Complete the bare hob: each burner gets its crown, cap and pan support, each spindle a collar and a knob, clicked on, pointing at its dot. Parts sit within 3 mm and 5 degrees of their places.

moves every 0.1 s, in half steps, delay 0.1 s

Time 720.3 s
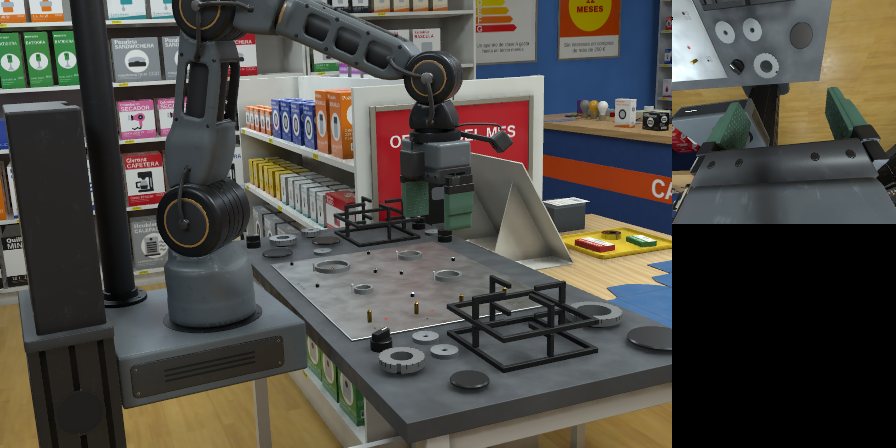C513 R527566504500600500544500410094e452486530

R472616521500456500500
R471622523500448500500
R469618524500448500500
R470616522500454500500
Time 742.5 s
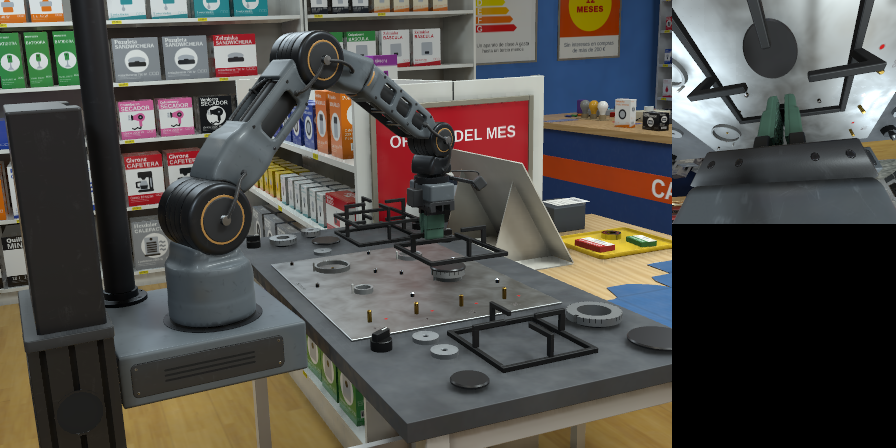C513 R540598616499600499533499406006e483507569

hold
hold
hold
R501510498
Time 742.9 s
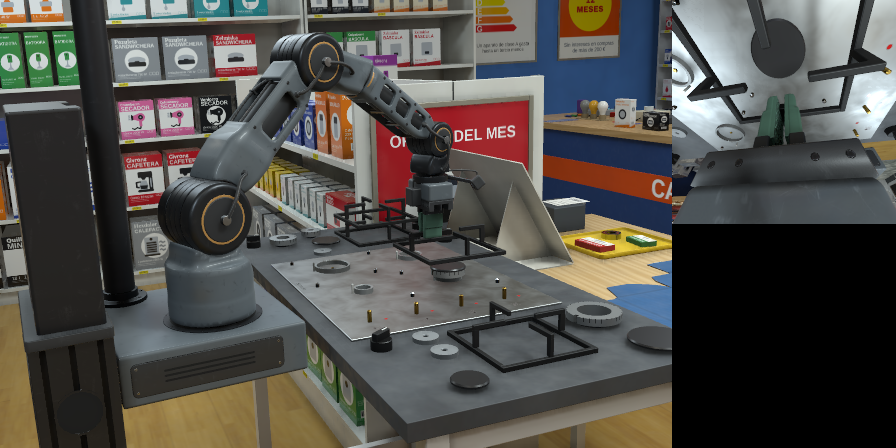C513 R540598617499600499533500406006e483507570

R501524498501500496500
R501542498
R500550500
R500546500
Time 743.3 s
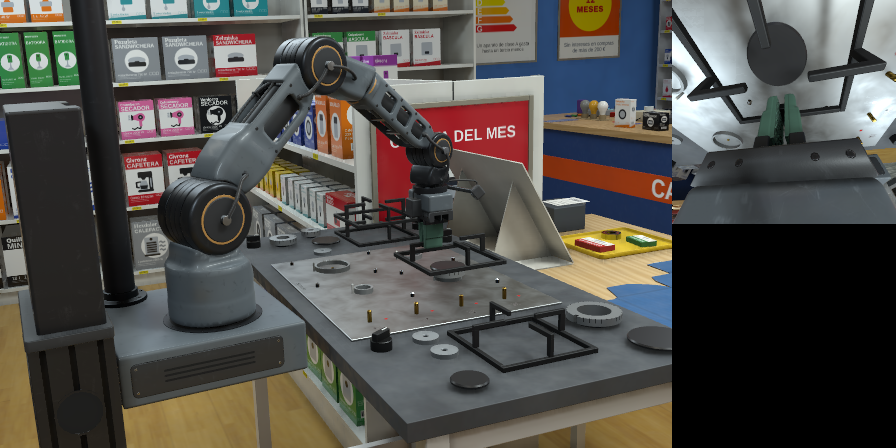C513 R540605617500600500533500406006e484509571

R500532500
R500522500
R500516500
R500508500
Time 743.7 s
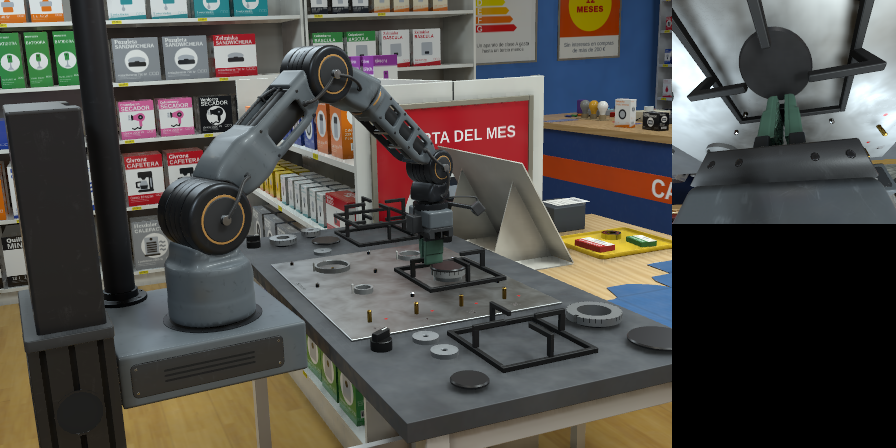C513 R540612617500600500533500406006e487512573

hold
hold
R501502498500500500510
R501502498500500500509
hold
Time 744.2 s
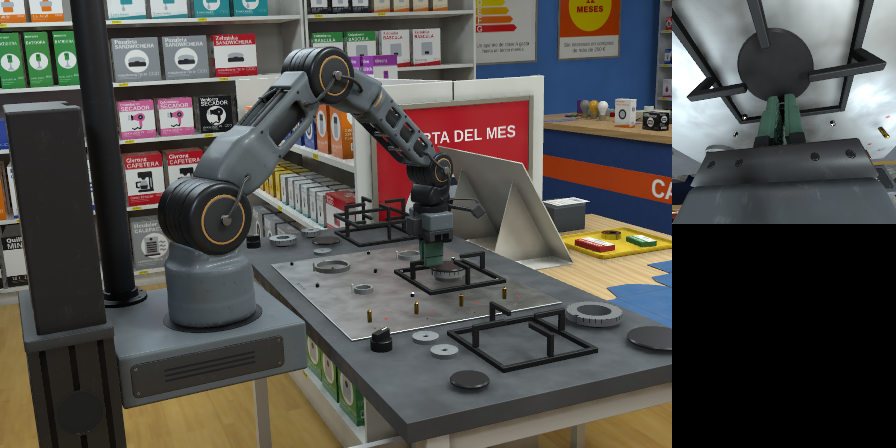C513 R540613617500600500533500406006e487513573

hold
R500500500
hold
hold
hold
